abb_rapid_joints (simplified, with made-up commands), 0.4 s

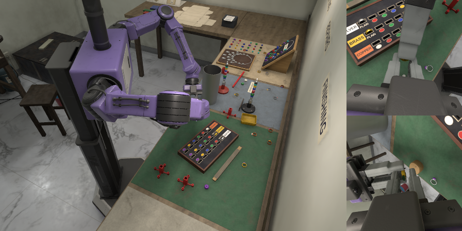R joints 115 31 38 114 -6 -18 9, 429 -11 132, 0 70 -71, 0 -71 -70, 20. L joints 100 42 55 113 -49 -26 -45, 429 15 119, 0 -70 -71, -100 0 0, 20. Torso joints 798. Base. Camera 294 -843 930, 3 71 -70, 100 -5 -1
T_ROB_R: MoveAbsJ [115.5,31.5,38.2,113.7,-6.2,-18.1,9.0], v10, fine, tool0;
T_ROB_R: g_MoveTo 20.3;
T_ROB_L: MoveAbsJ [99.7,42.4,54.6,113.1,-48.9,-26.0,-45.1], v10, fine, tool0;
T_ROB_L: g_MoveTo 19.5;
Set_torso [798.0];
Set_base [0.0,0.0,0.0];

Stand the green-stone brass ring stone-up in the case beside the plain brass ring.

T_ROB_R: MoveAbsJ [115.4,31.4,38.3,113.6,-6.2,-18.2,9.1], v10, fine, tool0;
T_ROB_R: g_MoveTo 0.3;
T_ROB_L: g_MoveTo 0.5;
Set_base [-0.3,0.0,0.0];
